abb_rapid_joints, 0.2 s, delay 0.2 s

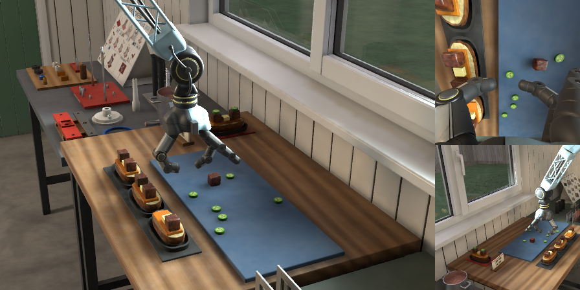R joints -9 48 -14 99 18 34 -11, 751 -13 87, 1 0 -100, 100 -8 1, 41, tips 0 -33 158, 30 122 160, 0 31 160, -30 125 157. Torso joints 574. Base. Camera 126 -1288 800, 44 79 -42, 87 -49 0
MoveAbsJ [-8.9,47.9,-13.6,99.1,18.1,34.3,-10.5], vmax, fine, tool0;
g_MoveTo 41.1;
Set_thumb [0.0,-33.2,157.5];
Set_index [30.3,121.8,159.6];
Set_middle [0.0,31.1,160.0];
Set_ring [-30.3,125.0,156.8];
Set_torso [573.9];
Set_base [0.0,0.0,0.0];

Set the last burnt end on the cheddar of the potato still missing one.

MoveAbsJ [-9.1,56.0,-13.8,84.7,17.4,40.1,-7.6], vmax, fine, tool0;
g_MoveTo 41.4;
Set_thumb [0.0,-33.4,157.7];
Set_index [30.3,125.6,155.9];
Set_middle [0.0,31.3,159.9];
Set_ring [-30.3,124.8,157.0];
Set_base [-0.2,0.0,0.0];
